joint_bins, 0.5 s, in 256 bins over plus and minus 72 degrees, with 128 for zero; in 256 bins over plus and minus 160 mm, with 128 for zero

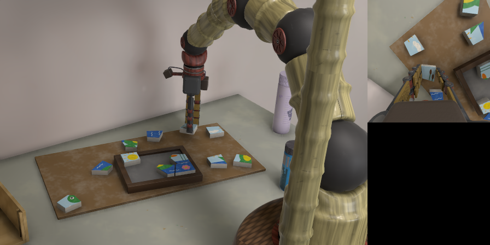R joints 24 44 34 47 0 54 117, 719 -307 67, 1 -1 -100, -63 78 -1, 41. Torso joints 360. Camera -343 728 851, 64 -61 -47, -67 -74 4

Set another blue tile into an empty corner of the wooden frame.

125 118 132 137 129 124 80 69 128
